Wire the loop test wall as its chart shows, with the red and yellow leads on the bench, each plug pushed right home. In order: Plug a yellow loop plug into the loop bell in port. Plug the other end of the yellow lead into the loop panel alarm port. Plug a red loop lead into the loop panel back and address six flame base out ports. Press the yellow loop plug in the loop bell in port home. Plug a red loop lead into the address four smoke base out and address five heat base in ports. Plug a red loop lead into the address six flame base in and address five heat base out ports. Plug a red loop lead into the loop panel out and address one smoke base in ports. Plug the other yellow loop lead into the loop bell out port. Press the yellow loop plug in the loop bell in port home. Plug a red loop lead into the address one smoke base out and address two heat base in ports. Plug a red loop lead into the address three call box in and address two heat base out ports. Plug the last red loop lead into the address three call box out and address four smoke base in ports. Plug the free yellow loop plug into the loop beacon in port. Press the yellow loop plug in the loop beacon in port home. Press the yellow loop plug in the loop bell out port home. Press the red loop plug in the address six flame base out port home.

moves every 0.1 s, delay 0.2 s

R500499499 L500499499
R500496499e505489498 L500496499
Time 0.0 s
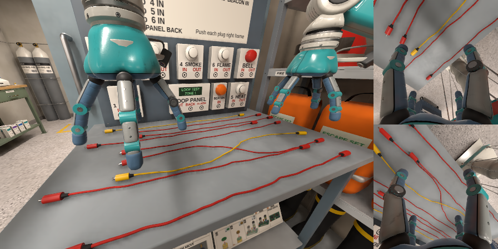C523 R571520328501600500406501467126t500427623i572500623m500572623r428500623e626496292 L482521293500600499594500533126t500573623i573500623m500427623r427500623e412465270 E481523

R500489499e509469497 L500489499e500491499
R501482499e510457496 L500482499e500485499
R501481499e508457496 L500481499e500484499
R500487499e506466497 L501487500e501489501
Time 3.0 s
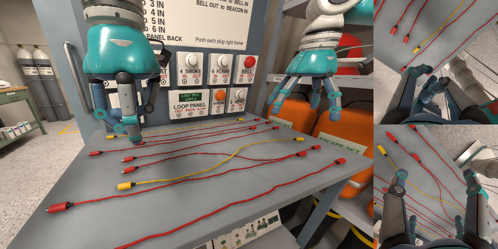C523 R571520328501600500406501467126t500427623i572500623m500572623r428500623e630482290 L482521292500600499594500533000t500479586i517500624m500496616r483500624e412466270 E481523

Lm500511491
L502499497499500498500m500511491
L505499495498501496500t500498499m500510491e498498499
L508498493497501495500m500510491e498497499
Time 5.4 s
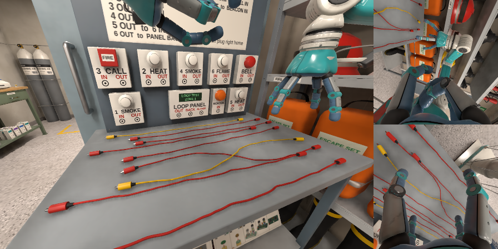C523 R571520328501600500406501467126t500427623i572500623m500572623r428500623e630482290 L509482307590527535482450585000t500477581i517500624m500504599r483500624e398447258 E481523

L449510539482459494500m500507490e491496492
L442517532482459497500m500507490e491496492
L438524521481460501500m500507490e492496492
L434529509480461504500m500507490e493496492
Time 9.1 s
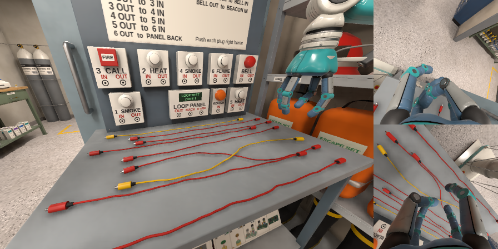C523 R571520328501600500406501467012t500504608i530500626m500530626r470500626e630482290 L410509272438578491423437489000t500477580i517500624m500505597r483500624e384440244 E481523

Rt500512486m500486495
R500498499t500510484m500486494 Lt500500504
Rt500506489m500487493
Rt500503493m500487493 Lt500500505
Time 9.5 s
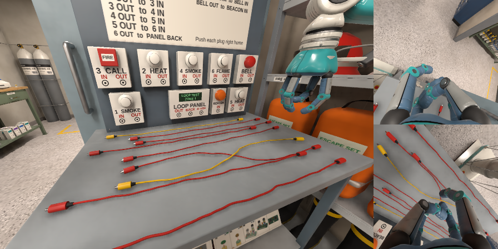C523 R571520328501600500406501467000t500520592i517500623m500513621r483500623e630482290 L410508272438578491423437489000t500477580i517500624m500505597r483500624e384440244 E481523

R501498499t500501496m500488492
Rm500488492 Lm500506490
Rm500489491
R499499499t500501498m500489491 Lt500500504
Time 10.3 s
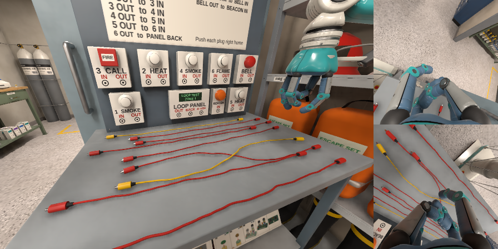C523 R570520327499600499407499464000t500521584i517500623m500498609r483500623e630482290 L410509272438578491423437489000t500477580i517500624m500505596r483500624e384440244 E481523

R479502492497487508500t500502501m500491490e497500504 Lt500500505
R475501489496484510500t500502502m500491490e496500505
R472501486495482513500m500491490e497499504
R469499484495480515500m500492490e496498505
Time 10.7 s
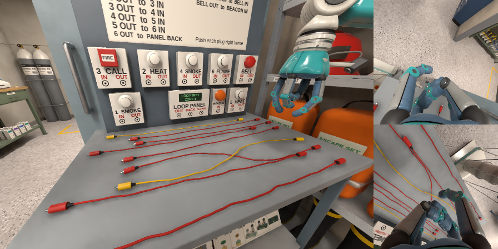C523 R561521324489599493416487448000t500522583i517500623m500496605r483500623e629482292 L410509272438578491423437489000t500476580i517500624m500505596r483500624e384440244 E481523

R466498481495479517500t500501501m500492490e495499506
R462496479496478519500m500492490e494497507 Lt500500504
R460494477496477521500t500501501m500492490e493495508
R460491476496478523500m500492490e494496507
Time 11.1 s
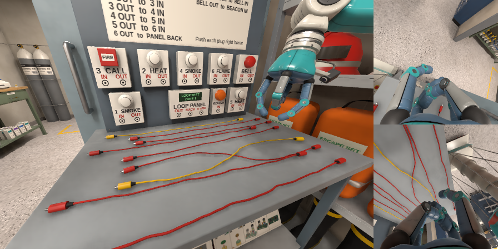C523 R546521316470593479442464427000t500522582i517500623m500496602r483500623e627480295 L410508272438578491423437489000t500476580i517500624m500505596r483500624e384440243 E481523

R460488475497479525500t500501502m500492490e492496508
R459484475498481527500t500501503m500493490e492496508
R460482476499483528500m500493490e490494509 Lt500500505
R461479479500486529500t500501504m500493490e492493508
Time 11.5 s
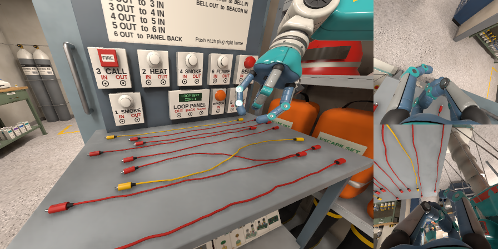C523 R526515303445573460489446417000t500522581i517500623m500495599r483500623e623479298 L410509272438578491423437489000t500476580i517500624m500505596r483500624e384441244 E481523

R462479483501489529500m500493490e490495509
R463478487502493528500m500493490e488492510
R465480492504498526500t500500503e489490509
R467482498506502524500m500493490e490490508 Lt500501504m500506491e500500500
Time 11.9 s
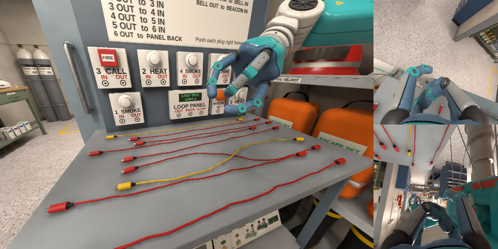C523 R511507297429550451520448417000t500523581i517500623m500495598r483500623e618476303 L410509272438578491423437489000t500476580i517500624m500505596r483500624e384440244 E481523

R470486505508506522500m500493490e490490508
R472491512510511518500m500493490e489489508 Le500500500
R473496519511515513500m500493490e487487508 Le500500500
R475502526512519506500t500501504e485485509 Lt500500504e500500500
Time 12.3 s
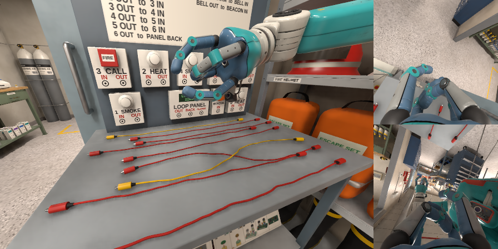C523 R497501299412529462527465410000t500523580i517500623m500495597r483500623e613471306 L410509272438578491423437489000t500477580i517500624m500505596r483500624e385440244 E481523

R479508533511522499500e482484509 Lt500500505
R484513536508524493500e481484510 Lm500506490
R490516536505525488500m500494490e481482508
R496519533502526483500t500500505
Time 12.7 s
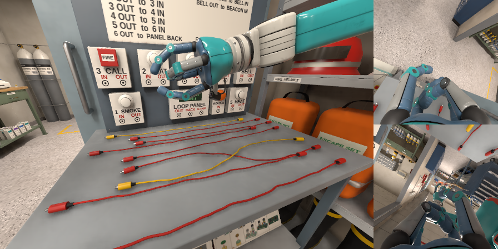C523 R487504313405531494499480402000t500523580i517500623m500495597r483500623e606464310 L410509272438578491423437489000t500476580i517500624m500505596r483500624e385440244 E481523

R502519529499526481500t500500504e477479507
R508518524497525479500t500500503e475478506 Lt500500504m500506491
R514518518496524477500e475480505
R519517512495523476500e475481504 Lt500501504
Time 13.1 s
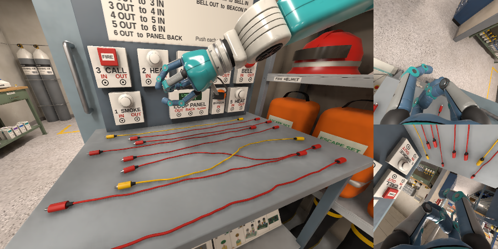C523 R488513327421555527459485410000t500523580i517500623m500495597r483500623e596455313 L410508272438578491423437489000t500476580i517500624m500505596r483500624e385440243 E481523

R524514507495522475500t500500504e475479502
R529510501495520474500
R532506496495519474500t500500505 Lt500500505
R534502492496517474500
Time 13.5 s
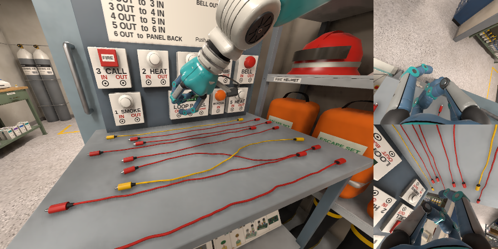C523 R498521331458580542430500428000t500524580i517500623m500495596r483500623e586447314 L410509272438578491423437489000t500477580i517500624m500505596r483500624e385440244 E481523

R535497489497515475500 Lm500506490
R535493487497514475500
R533490486497513476500t500500504 Lm500506491
R530487485498511478500t500500503 Lt500500504
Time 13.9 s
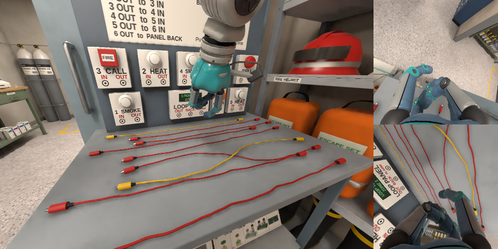C523 R516521326505591542420529447000t500524580i517500623m500495597r483500623e577438312 L410509272438578491423437489000t500476580i517500624m500505596r483500624e385440244 E481523

R528485485498509480500
R525484486498508481500t500500504e486487494
R522485487498507483500e487488494
R518485488499506486500e489490494
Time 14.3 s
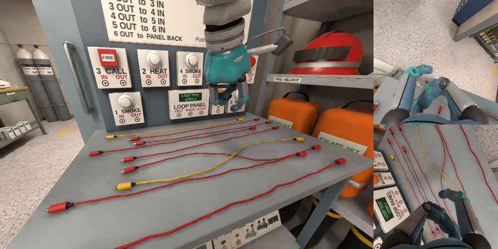C523 R527516321533587537425548455000t500524580i517500623m500495596r483500623e571432309 L410509272438578491423437489000t500476580i517500624m500505596r483500624e385440244 E481523

R514486489499505488500t500500505e491492495 Lt500500505
R511488491499504491500e493494497
R508491494499503494500e495496498
R505495496500502496500
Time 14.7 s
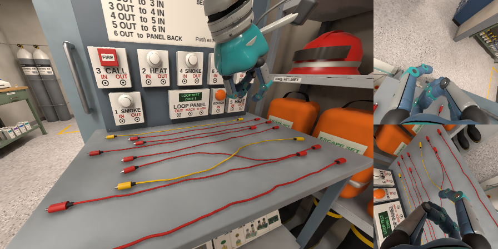C523 R534510317551580533431560459000t500524580i517500623m500495596r483500623e568428307 L410509272438578491423437489000t500476580i517500624m500505596r483500624e385440244 E481523

R502497498t500500504
Rt500499503 Lt500501504
hold
R501499499t500500504
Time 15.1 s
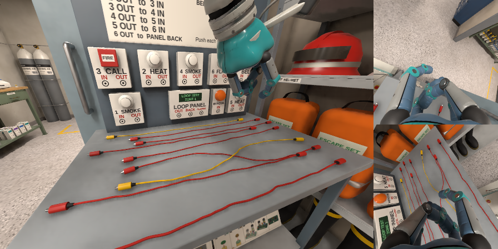C523 R535509316554578532433563461000t500523580i517500623m500495596r483500623e567428307 L410509272438578491423437489000t500476580i517500624m500505596r483500624e385440244 E481523

hold
Rt500500505 E510488
Lt500500505 E532462
E556433
E569417
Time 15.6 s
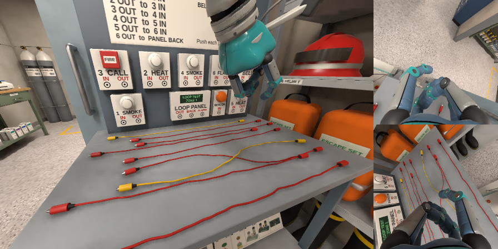C520 R539510314555578530431563463000t500524580i517500623m500495596r483500623e570429304 L412510276438578493423437492000t500476580i517500624m500505596r483500624e385441248 E483520

E564423
Rt500500504 E542449
Rt500500503 Lt500500504
hold
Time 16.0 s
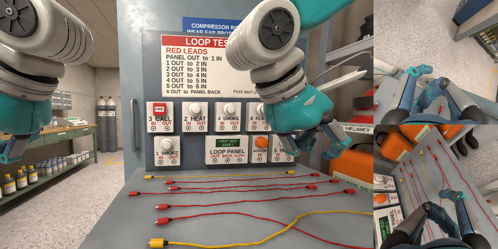C502 R561518302561578515424563482000t500523580i517500623m500495596r483500623e588437284 L428518297438578510423437513000t500476580i517500624m500505596r483500624e395449278 E498502

Rt500500504
hold
Rt500500505
Lt500500505
B498500500
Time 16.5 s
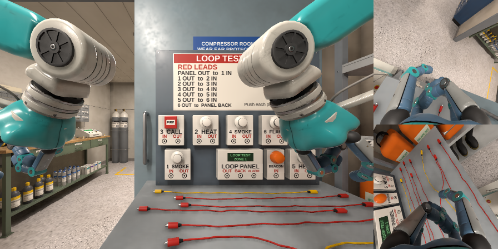C500 R563518301561578513424563484000t500524580i517500623m500495596r483500623e589437282 L430518299438578511424437515000t500476580i517500624m500505596r483500624e396450281 E500500

B489500500
B475500500
Rt500500504 B465500500
Lt500501504 B464500500
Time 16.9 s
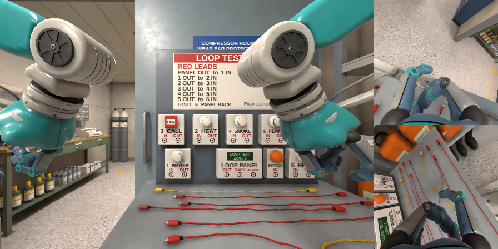C501 R563519300561578512424563484000t500524580i517500623m500495596r483500623e589437280 L430519299438578511424437515000t500476580i517500624m500505596r483500624e396449279 E500500

B472500500
B486500499
B496500495
Rt500500505 B500500487
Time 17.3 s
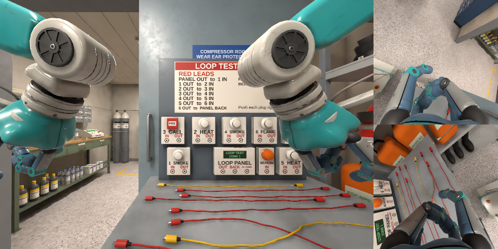C500 R563518301561578513424563485000t500524580i517500623m500495596r483500623e589437283 L430518300438578512424437514000t500477580i517500624m500505596r483500624e396450282 E500500

Lt500500505 B501500477
Lm500506490 B501499469
L501499499 B502498462
B503497454
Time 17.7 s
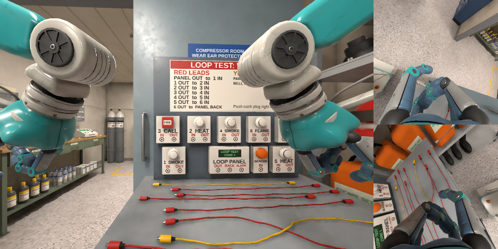C500 R563518301561578513424563484000t500524580i517500623m500495596r483500623e589437282 L430518299438578512423437515000t500476580i517500624m500505596r483500624e396450281 E500500

Rt500500504 B503496447
R501499499t500499503 Lt500500504 B504495442
L501498499t500501504 B504492439
R501499500t500500504 B504490436
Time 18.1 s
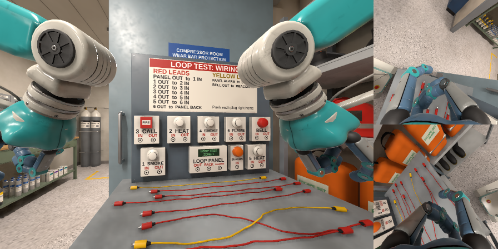C500 R563518301561578513424563484000t500524580i517500623m500495596r483500623e590437282 L430519300438578512423437515000t500476580i517500624m500505596r483500624e397450281 E500500

B504488430
Rt500500505 B504486426
Lt500500505 B505483425
L500499500500501500500 B506480422
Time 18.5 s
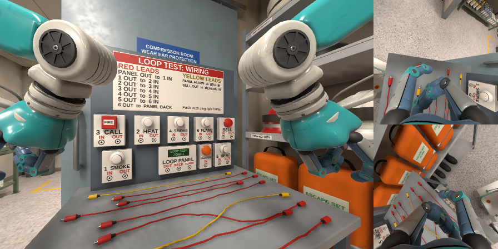C500 R563518300561578513424563484000t500524580i517500623m500495596r483500623e590437282 L430518300438578511424437515000t500477580i517500624m500505596r483500624e397450281 E500500

R501499500 B508478421
B509476426
Rt500500504 B509473435
Lt500500504 B508470440
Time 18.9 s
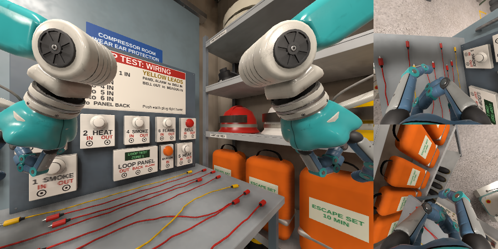C500 R563518300561578513424563484000t500523580i517500623m500495596r483500623e590437282 L430518300438578512424437515000t500476580i517500624m500505596r483500624e397450281 E500500

B507467445
B506465448
B506462453
Rt500500505 L500499499 B506460458
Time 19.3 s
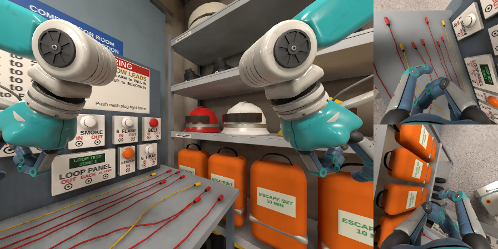C500 R563518300561578513424563484000t500523580i517500623m500495596r483500623e590437282 L430518300438578512424437515000t500476580i517500624m500505596r483500624e397450281 E500500

Lt500500505 B505458463
R500499500 B504456470
B503454478
B502452486
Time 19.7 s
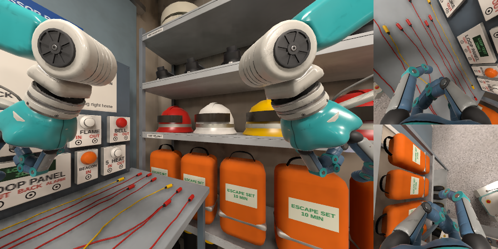C500 R563518300561578513424563484000t500524580i517500623m500495596r483500623e590437282 L430518300438578512424437515000t500476580i517500624m500505596r483500624e397450281 E500500

Rt500500504 B501451493
Lt500501504 B500449500
R499498498 L499498497501499500500 B498449503
B500449504
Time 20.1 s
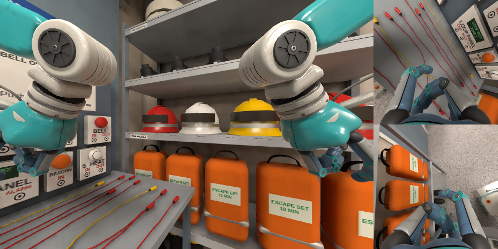C500 R563519300561578513424563484000t500524580i517500623m500495596r483500623e590437281 L430519300438578512424437515000t500476580i517500624m500505596r483500624e397450280 E500500

L499498498500500500500 B510449499
Rt500500505 B526450509
Lt500500505 B539451518
B548452520
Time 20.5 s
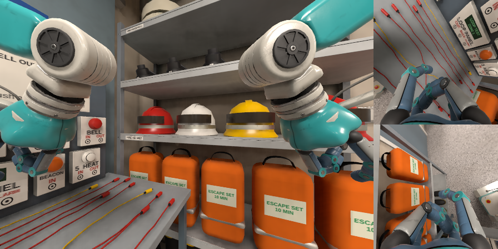C500 R563518301561578514424563485000t500524580i517500623m500495596r483500623e589437283 L430518300438578512424437514000t500477580i517500624m500505596r483500624e396450282 E500500

B553453521
B553454522
R500499499t500499504 B547455522
B537455522
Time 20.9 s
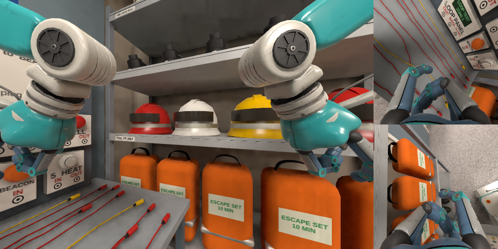C500 R563518300561578513424563484000t500524580i517500623m500495596r483500623e589437281 L430518299438578512424437515000t500476580i517500624m500505596r483500624e396450281 E500500

Lt500501504 B523455523
Rt500500504
B501455529
R498497497t500500505 B499457524
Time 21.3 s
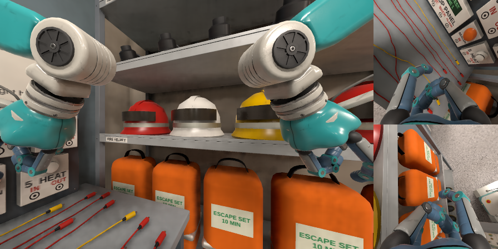C500 R563519300561578513424563484000t500523580i517500623m500495596r483500623e589437281 L430518299438578511424437515000t500477580i517500624m500505596r483500624e396449280 E500500

Lt500500505 B499458522
B500458536
L499499498 B501459544
R498498498 B501461551
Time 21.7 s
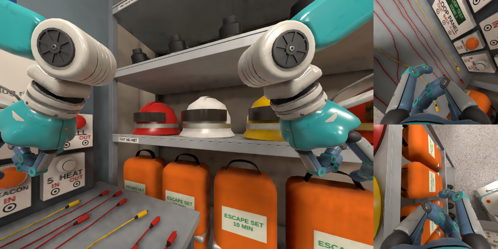C500 R563519301561578513424563484000t500524580i517500623m500495596r483500623e589437281 L430518299438578511424437515000t500476580i517500624m500505596r483500624e396450280 E500500

Rt500500504 L500499498 B501462562
Lt500500504 B502464566
L499499499t500501504 B503466569
B503468578
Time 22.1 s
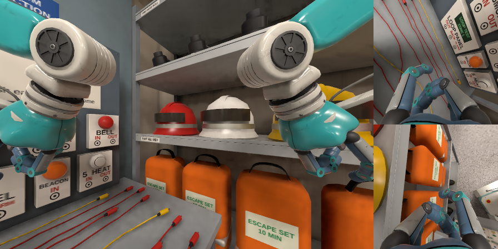C500 R563518301561578513424563484000t500524580i517500623m500495596r483500623e589437282 L430519299438578512424437515000t500476580i517500624m500505596r483500624e397450281 E500500

R499499500 L499499500 B504470585
Rt500500505 Lt500500505 B505473585
B506476588
Lm500506490 B507478594
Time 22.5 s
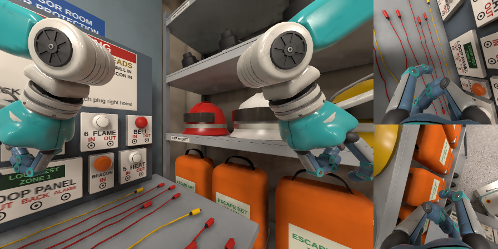C500 R562518301561578513424563484000t500524580i517500623m500495596r483500623e589438282 L430519299438578512424437515000t500477580i517500624m500505596r483500624e396450281 E500500

B507481596
L499499499 B508484595
Rt500500504 B509487591
Lt500500504 B509490590
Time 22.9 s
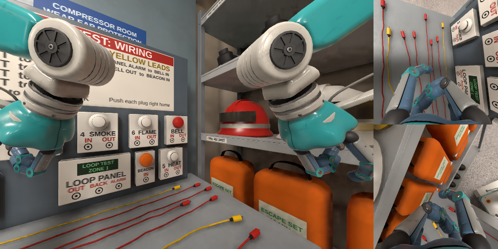C500 R562518301561578513424563484000t500524580i517500623m500495596r483500623e589438282 L430519299438578512424437515000t500476580i517500624m500505596r483500624e396450281 E500500

Rt500499504 Lt500501504 B509493589
B510496582
Rt500500504 B510498575
R500499500t500500505 Lt500500505 B510501571
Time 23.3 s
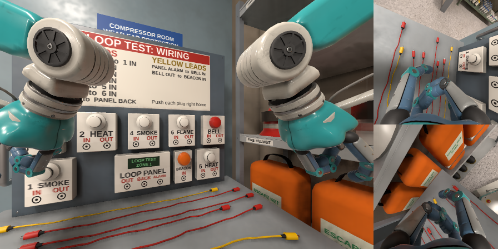C500 R562518301561578513424563484000t500523580i517500623m500495596r483500623e589438282 L430519299438578512424437515000t500477580i517500624m500505596r483500624e396450281 E500500

B510503566
L499499500 B509504557
B507506546
L501498500 B505508538
